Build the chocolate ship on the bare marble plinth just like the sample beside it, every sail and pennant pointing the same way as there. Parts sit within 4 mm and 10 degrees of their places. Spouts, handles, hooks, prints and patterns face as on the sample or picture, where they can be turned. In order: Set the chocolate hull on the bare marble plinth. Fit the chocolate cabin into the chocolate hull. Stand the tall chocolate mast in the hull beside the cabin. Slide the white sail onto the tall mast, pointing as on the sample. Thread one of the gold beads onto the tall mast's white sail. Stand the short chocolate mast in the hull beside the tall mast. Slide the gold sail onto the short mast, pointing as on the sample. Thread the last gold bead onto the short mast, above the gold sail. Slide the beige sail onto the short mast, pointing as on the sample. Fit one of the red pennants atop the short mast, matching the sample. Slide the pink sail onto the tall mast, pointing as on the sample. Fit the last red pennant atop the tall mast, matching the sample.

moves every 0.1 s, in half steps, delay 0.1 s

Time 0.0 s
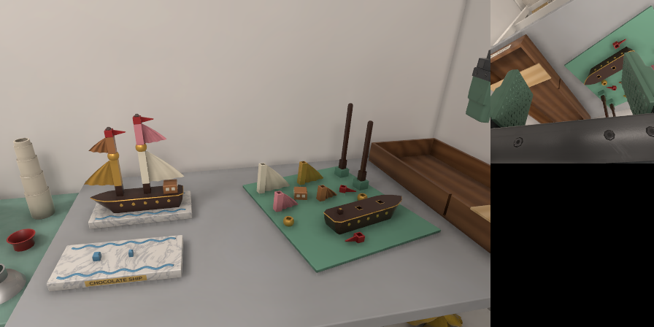C525 R587532347500600500401500511094e582488263

hold
B501500505
B503500518
B507500536
R498500500 B510500552
B511501562
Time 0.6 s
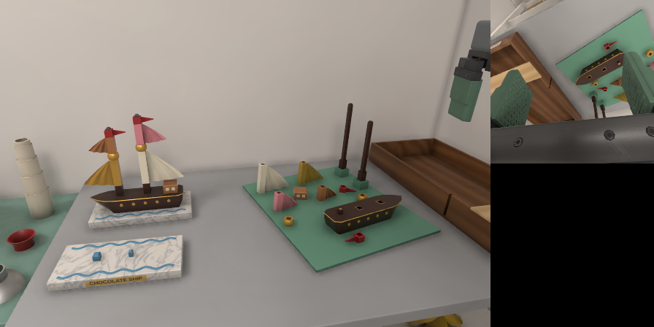C525 R580531349500600500400500504094e581488264

R498500500 B512501567
B512501565
B511501558
B509500547
B506500532
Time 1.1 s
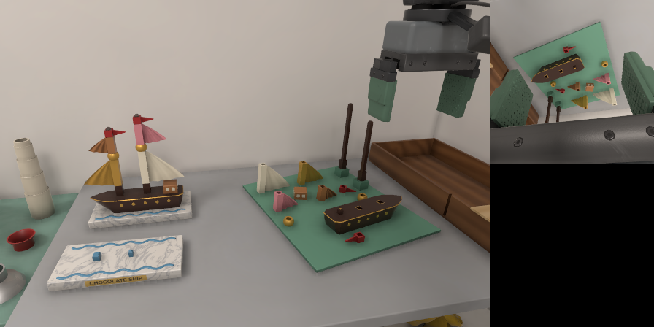C525 R553532353501600500402500481094e575488270

B503500515
R504500500 B507500502
B520500495
B535500491
B547500489
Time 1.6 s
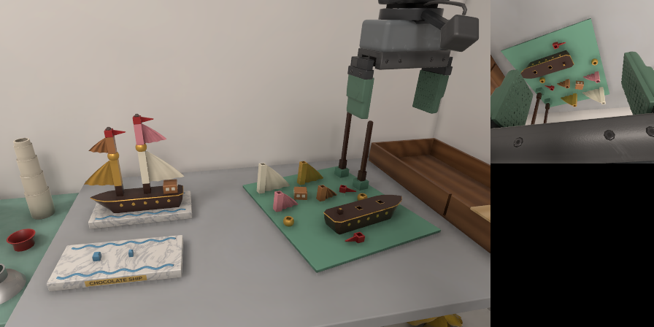C525 R549531358500600500403500477094e572488275

B553499488
B554499488
B550500490
B542500494
B528500494
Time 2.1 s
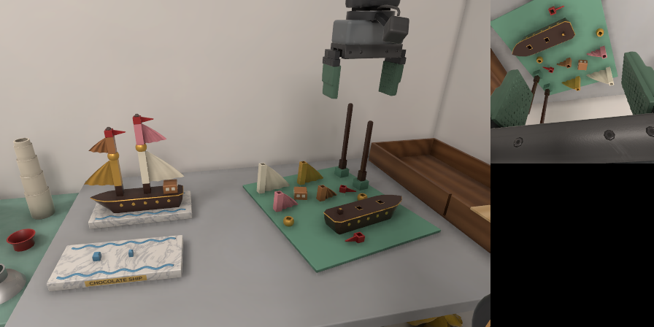C525 R547532387500600500402500481094e567488302

B513500496
hold
hold
hold
hold
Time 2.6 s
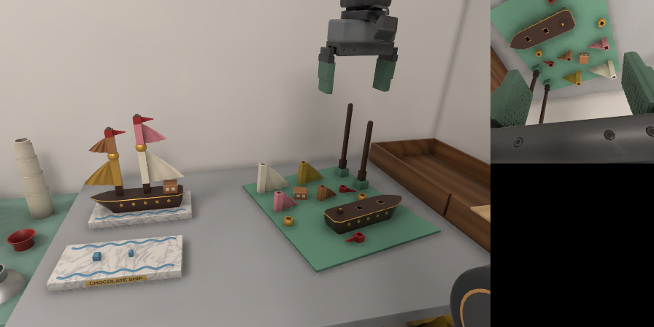C525 R547532392500600500402500482094e566488309

R504508504500504502480 B500500500
R508520508498510504500
R514536513496518508500
R519550519494528512500
R525562523491536514500
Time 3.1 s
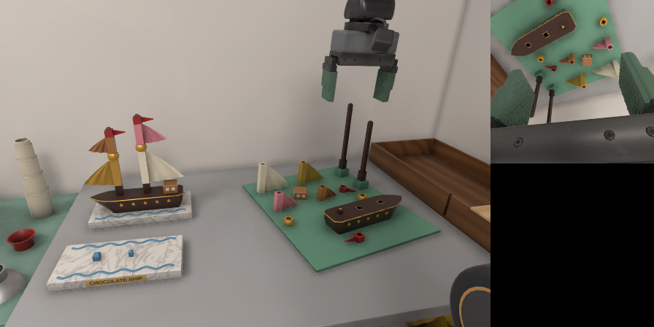C525 R549537394496600498400496492084e566488311

R527570527487542516500
R527572527485544515500
R527572527485544515500
R527570527483544513500
R527570527481544513500
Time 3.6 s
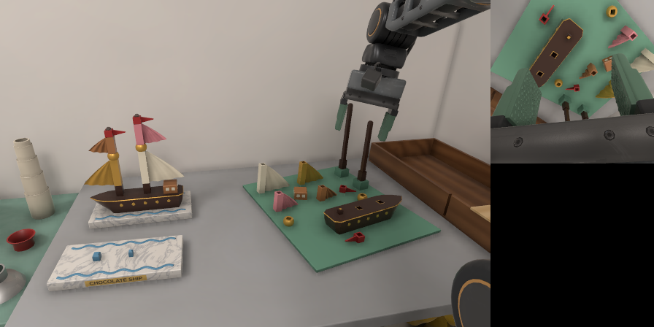C525 R557557401479597490407483533074e568490321

R527572527481542513500
R529572527480542511500
R529570527478542511500
R527570527476540511500
R523572523474538511500
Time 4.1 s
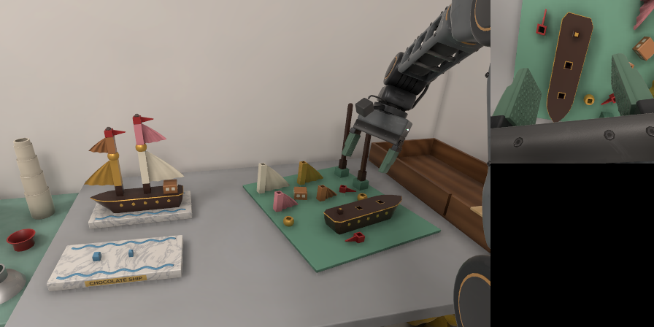C525 R564574407464592484428483567074e572496337

R521574521474538509500
R515568517476534507500
R510558510480528505500
R506544504486518503500
R502528502492510502500
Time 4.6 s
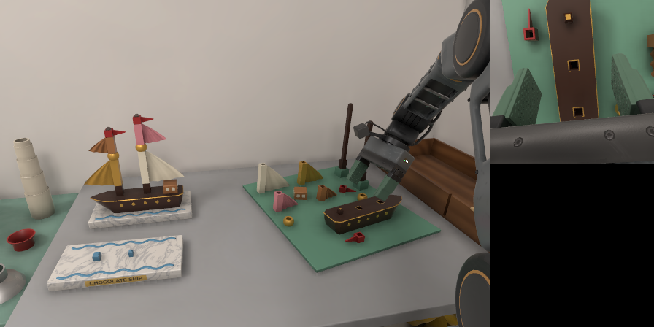C525 R569593412450583477455497589074e578507352

R500514500
R500504500500502500500
hold
hold
R500508498
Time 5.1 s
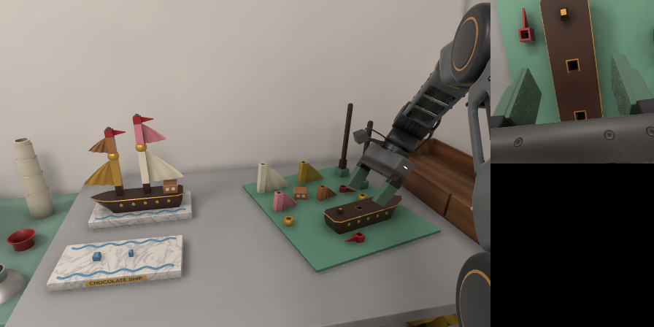C525 R569597412448582477460500592074e579509355

R498518498500500502500
R498530498
R498538498
R500540498
R500534500
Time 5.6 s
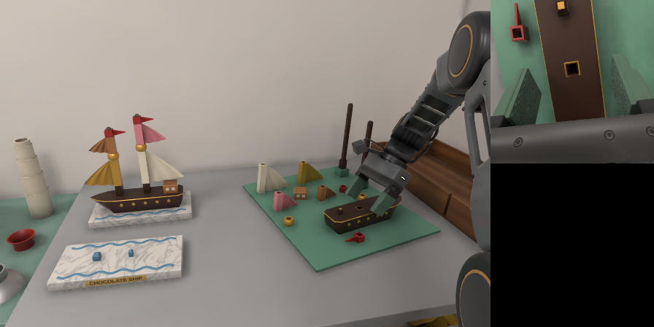C525 R568604412447582477460500592074e580511357

R500520500
R500510500502500500474
hold
R500502500
hold
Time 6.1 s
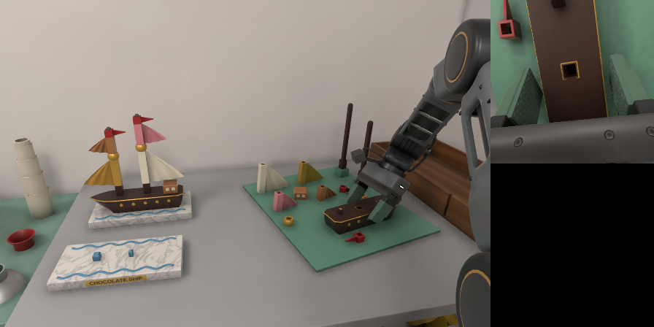C525 R569608412447582477460499592066e580514359

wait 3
R500500500500500500494
hold
hold
R500492500
R498484500
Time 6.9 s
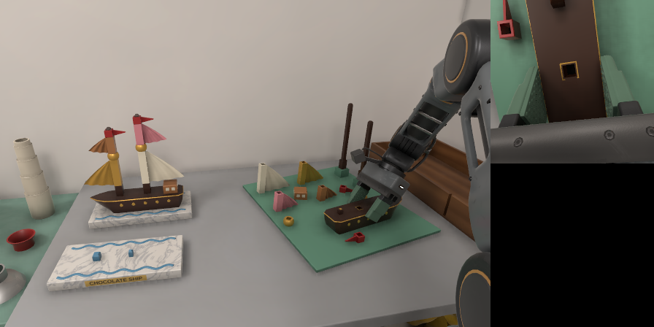C525 R569609412447582477460499592053e580514359

R488468496500502500500
R472456489
R449450478500504500500
R425454469500506500500
R404468458500506500500
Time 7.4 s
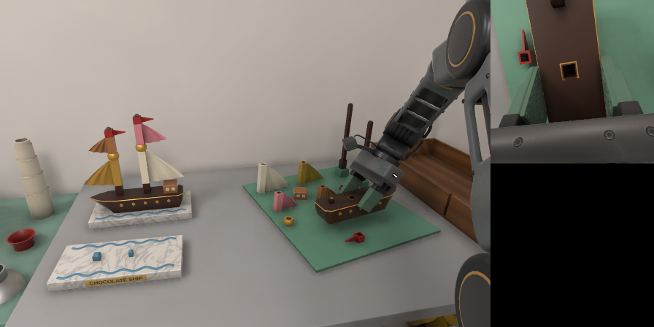C525 R560599409447582479462499593053e577508353

R392482454498506500500
R386490451498506500500
R384494451500508500500
R384496449500508502500
R384494451500506502500
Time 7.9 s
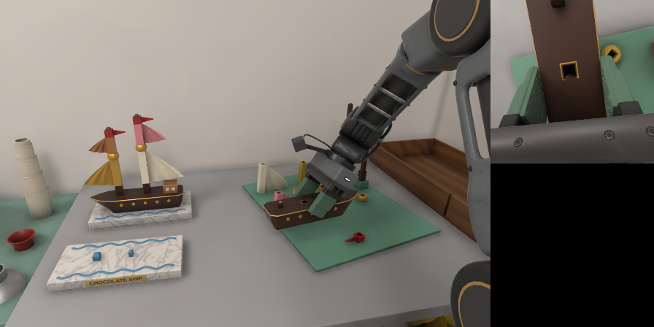C525 R529595396446582482468500595053e564499342

R384494451500506500500
R384494451500508500500
R384494451500508502500
R384494451500506502500
R384496451500506502500
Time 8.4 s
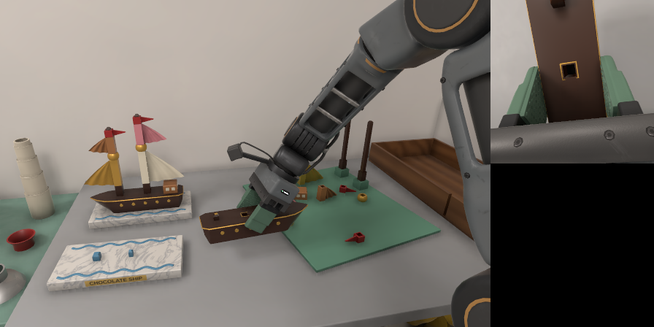C525 R498594383445582486475500597053e553496334

R384496451500508502500
R382494451498508502500
R382494453498506500500
R384500457500506500500
R385506463500508502500
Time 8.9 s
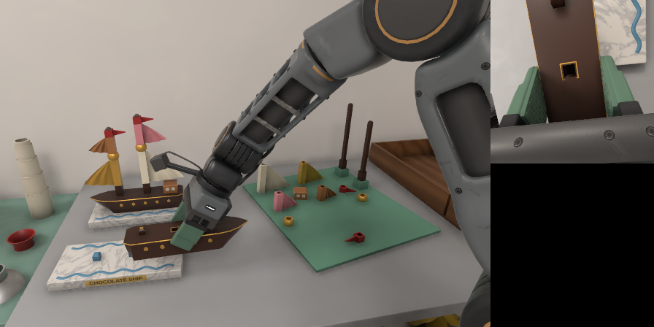C525 R466594371445583489481501598053e541498330

R399512476500506502500
R418518491500504502500
R444518504
R468516509500502502500
R486508507
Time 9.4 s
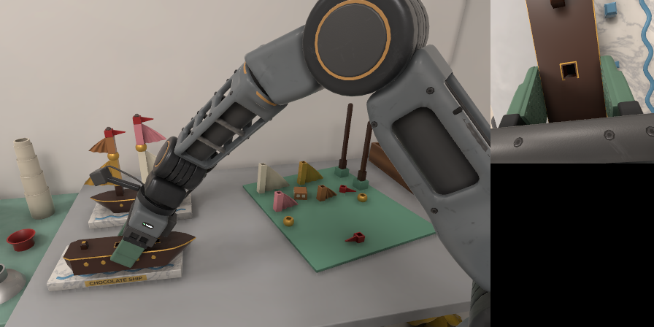C525 R444598367443582491485500599053e527506331

R496502504
hold
hold
hold
R496498506
R489498516
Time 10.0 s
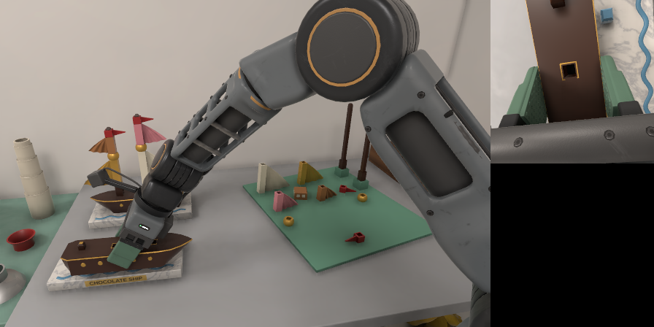C525 R442599368443582491486500599053e526507332

R481498527
R475498535502500500500
R475500535
R479500531
R487502519
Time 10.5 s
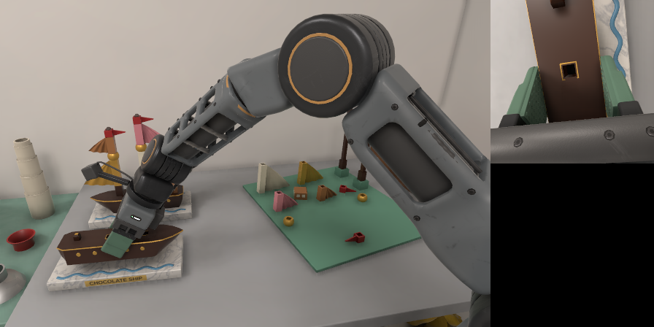C525 R437600376443582492486500599053e522512335

R494506510
R496510504
R500514500
R502514500
R502512500
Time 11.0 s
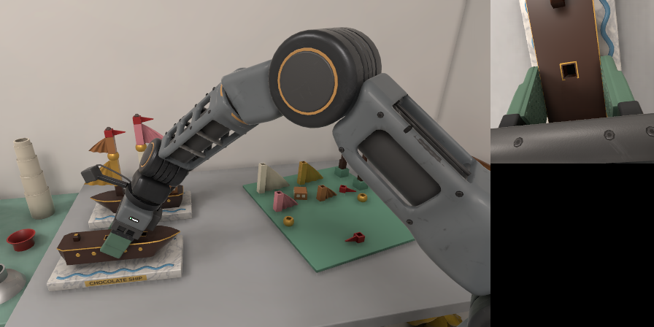C525 R435603378443582492486500599053e520515338

R500510500
R500506498
hold
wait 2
R500500500500498500521
hold
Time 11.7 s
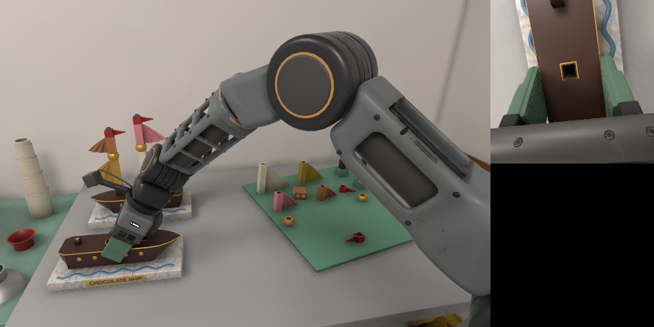C525 R435605378443582492486499599053e519517338

hold
hold
hold
hold
hold
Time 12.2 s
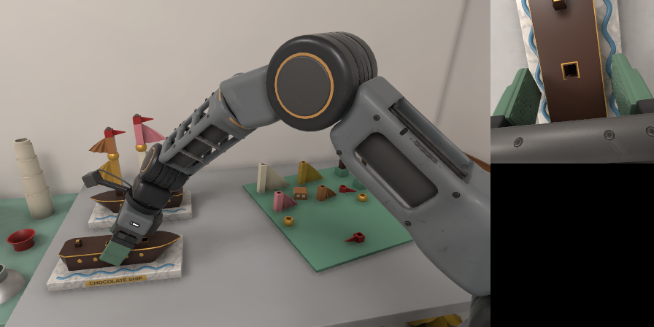C525 R435605378443582492485499599074e519517338

hold
R506494500
R512486500
R522470503
R534456509500502500474
R553450518500504500500
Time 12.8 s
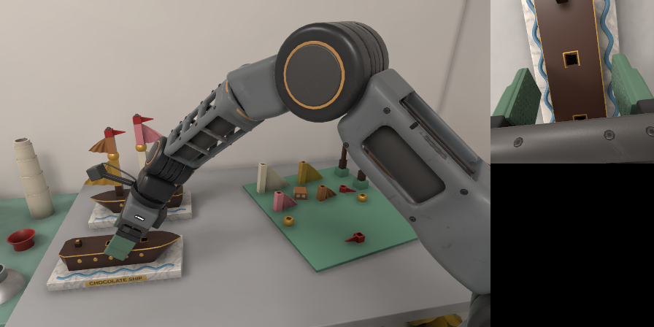C525 R438600378443582492485499599074e522514337

R569450529498506498500
R584460545498508498500
R594474560500508498500
R599488568500510498500
R601496572500510498500
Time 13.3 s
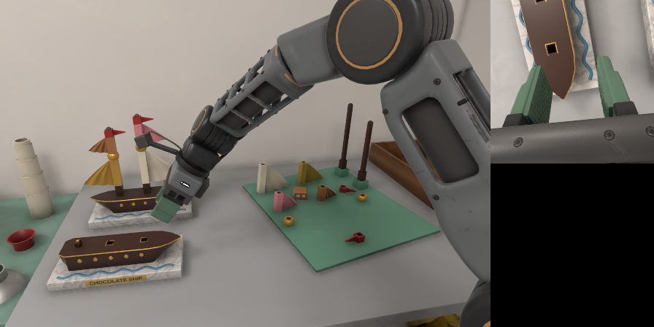C525 R460590389443582496492500600048e535504337

R603500574500510498500
R605504576500512498500
R603504576500512498500
R601504576500510498500
R603502576500510498500
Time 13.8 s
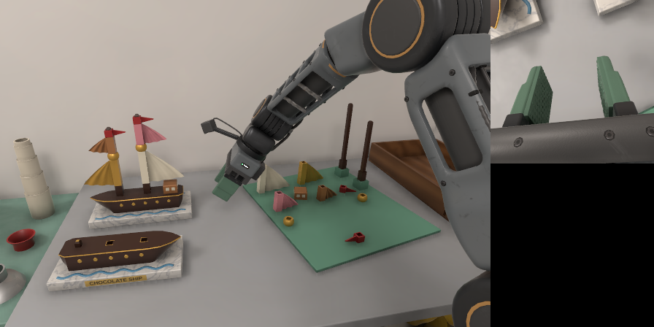C525 R489590409444583501503500600048e546503343

R603502576500512498500
R603502576500512498500
R601504574500512498500
R599510574500512498500
R593516570500510498500
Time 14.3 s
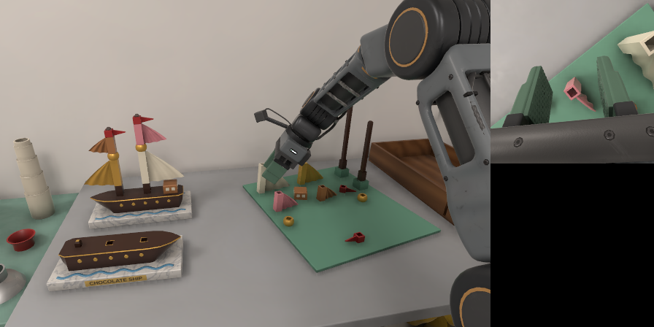C525 R517591429445584507513501599048e557507352

R578526557500508500500
R558534542502508500500
R535534527
R517526513500504500500
R506514504
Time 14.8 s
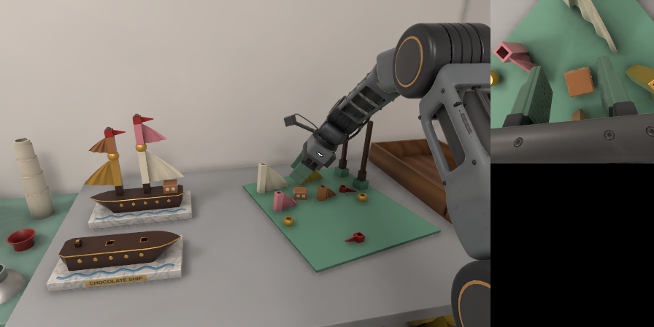C525 R534598441446584510519500598048e564515361

hold
hold
R500508498500494498500
R500516498500490498500
R500528498500486498500
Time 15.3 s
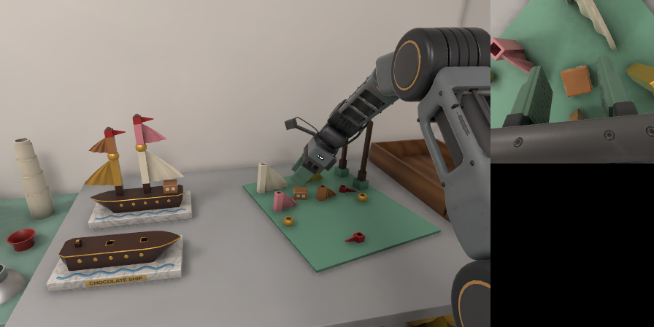C525 R534601441447584509518501598048e564516362

R500538498502486500500
R500540500500490500500
R500536500
R500522500
R500510500502500500483
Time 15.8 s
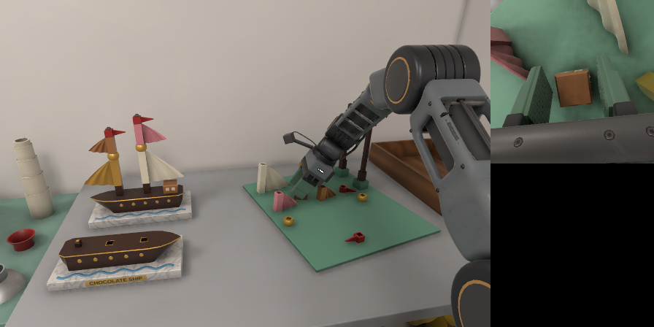C525 R534609441446584505509501600048e564522366

R500504500
hold
R500502500
hold
hold
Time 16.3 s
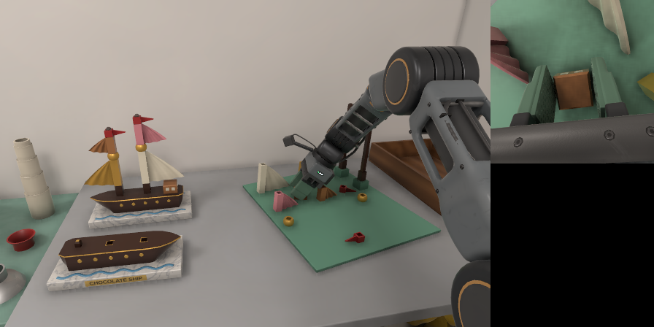C525 R534611441446584505509500600034e564523367

hold
hold
R500498500500500500497
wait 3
R500494500
R498482498
R490464494
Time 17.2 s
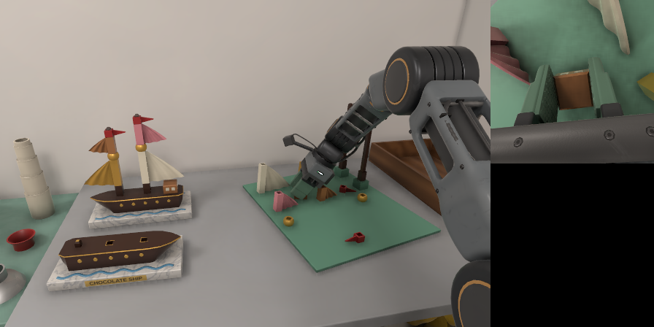C525 R534610441446584505509500600033e564522367

R479446485498498500500
R459432472500496500500
R438428459500494500500
R418434447500494500500
R406442440498494500500
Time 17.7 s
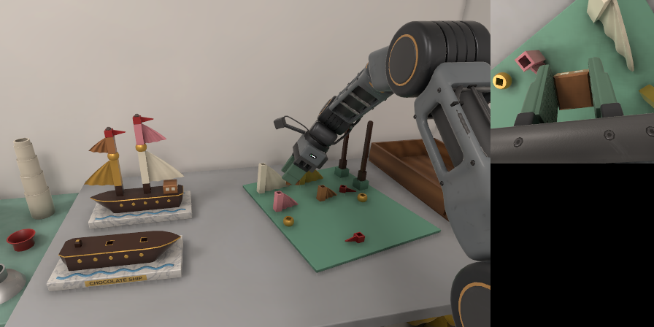C525 R527598437446584504508500600033e561513359

R401452436498494500500
R397462434500494500500
R395470432500494500500
R393476430500492500500
R393484432500492502500
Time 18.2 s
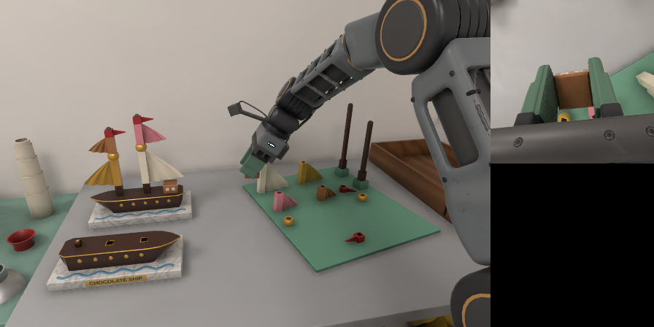C525 R498583418447585501501500600033e551504346

R391490432500494502500
R391496430498494500500
R391498430498494500500
R393502432500494502500
R393504432500494502500
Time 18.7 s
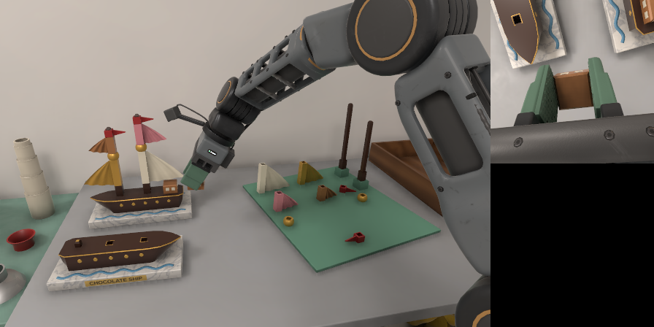C525 R467581400447585497495501600033e540503339

R391506432500494502500
R391510430500494500500
R393516434500494500500
R396522440500494502500
R408532454500494502500
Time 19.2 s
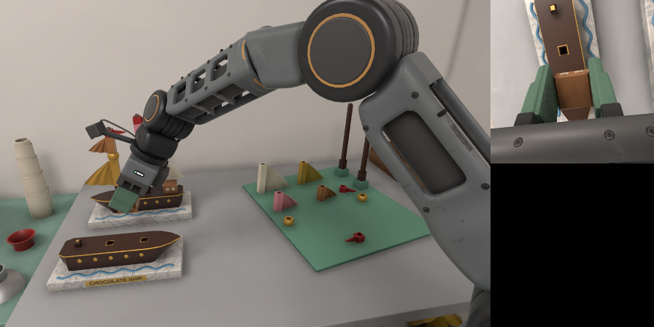C525 R437583381447585494489500599033e525509335

R425536469500494502500
R451532484
R472526495
R488514500
hold
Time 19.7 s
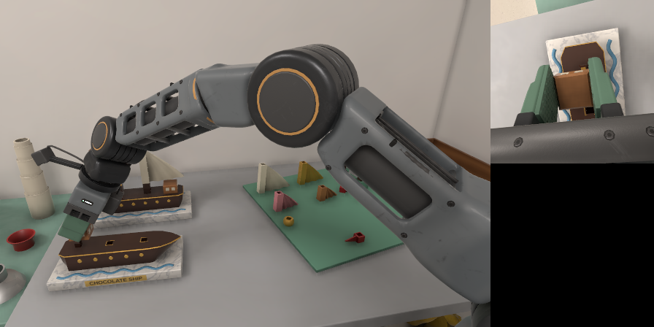C525 R419592373446584492486500599033e514520335

hold
hold
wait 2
R496502504
R490506508
R488512510
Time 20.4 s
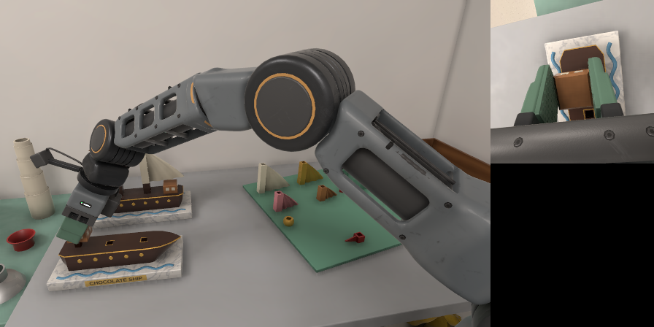C525 R419592374446584492486500599033e513521335

R488514510502500500500
R492514506
R496516502
R500516502
R500516502
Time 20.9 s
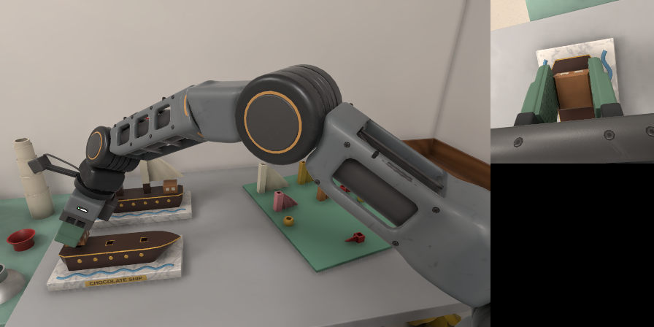C525 R416596375446584493486499599033e511526336

R500514500
R500510500
hold
hold
R500500500500500500514
hold
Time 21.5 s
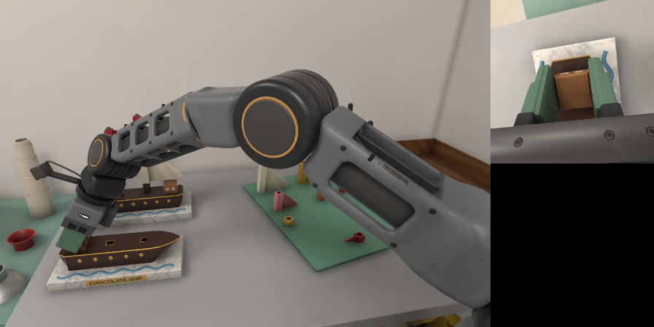C525 R416599376446584493486499599033e510527337

hold
hold
hold
hold
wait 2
R506494500
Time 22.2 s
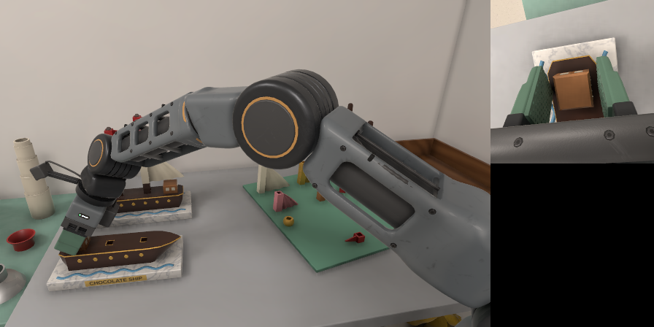C525 R416599376446584493486499599047e510527337

R512484502
R522468505
R530456505502496498480
R542448510510490498500
R551446518516482497500
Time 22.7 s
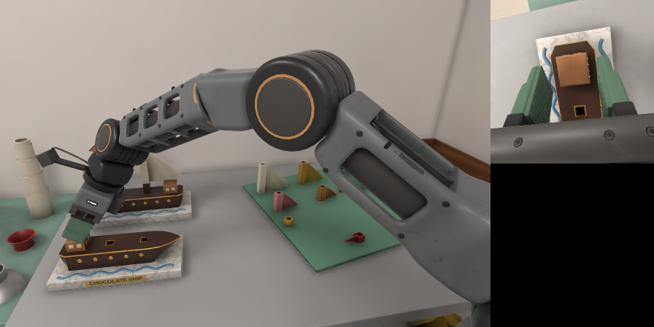C525 R421592376447584493484498599046e514521336

R561452526524472495500
R565462535530462493500
R566470541532458491500
R568476543534456489500
R568480545535454487500
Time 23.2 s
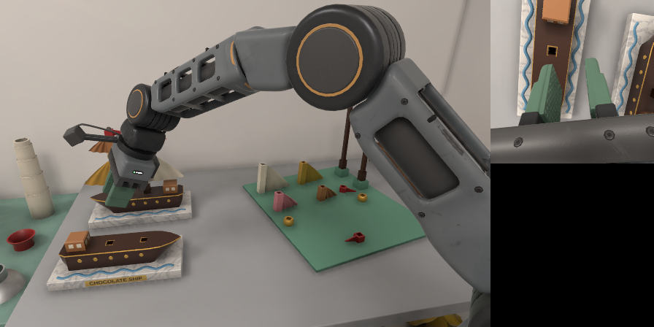C525 R437581384452588499457478588027e524510335

R566480547533454487500
R568482547533454487500
R568482545533452485500
R568482545531452483500
R568482547529452483500
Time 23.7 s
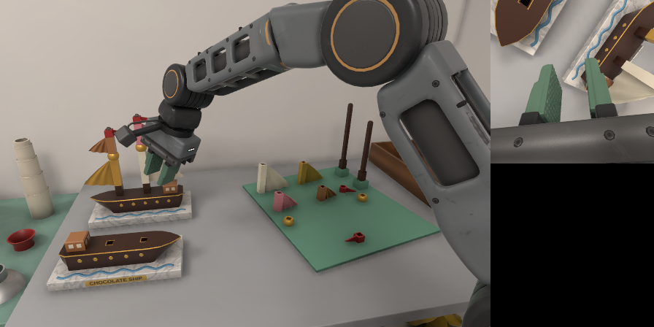C525 R457575397463592509419463546027e533505335

R568482547527452483500
R566482547527452483500
R566482547527452481500
R568482547525452481500
R568482547525452479500
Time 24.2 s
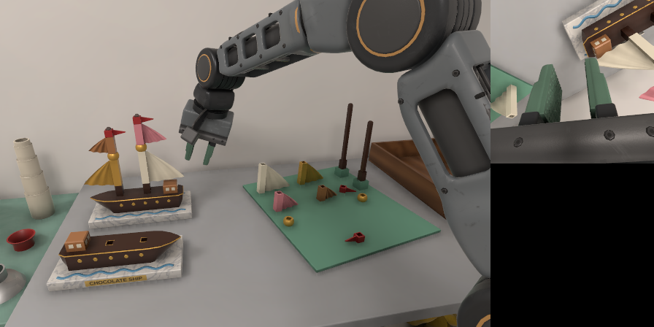C525 R476570410473595517404473496027e540501336

R568482547523450477500
R568480545521450477500
R568480547521452477500
R568482547521452477500
R568482547519450475500
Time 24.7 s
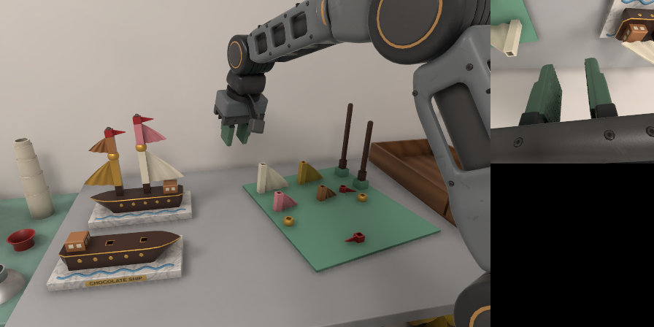C525 R495565422483595526414498449027e546500337

R568480545517450473500
R568482545517452473500
R568482547517452473500
R568480547515452471500
R566480547513452469500
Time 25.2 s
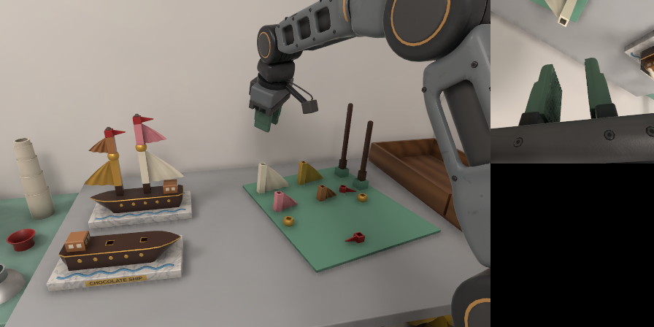C525 R514560434492593535449526418027e551499339

R566482547513452469500
R568482545511452468500
R568480545509454466500
R568480547509454466500
R568480547509454466500
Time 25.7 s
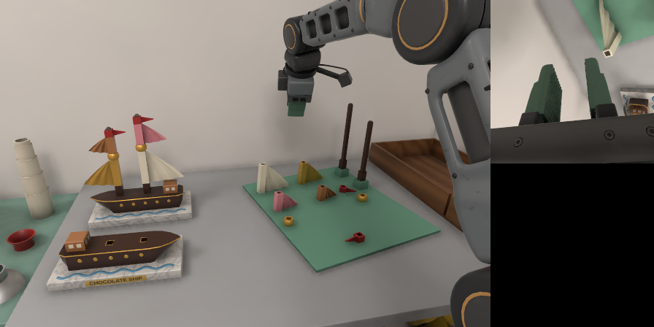C525 R533554447503590543500543410027e555501344

R568480545507454464500
R568480545506454462500
R568482547506456462500
R568480547506456462500
R566480547504456462500
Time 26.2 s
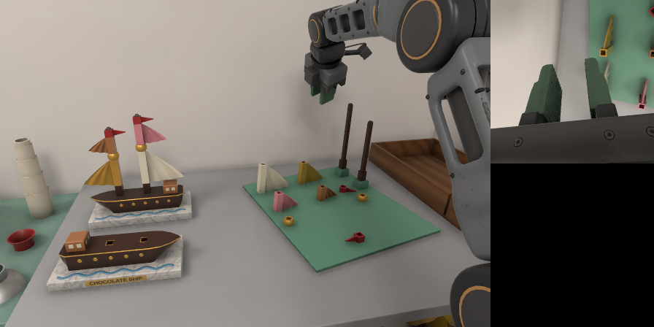C525 R552549459513585550552538423027e559504349

R566484547502458460500
R568492545502458460500
R564498543500460462500
R555506536499466466500
R541518528499474472500
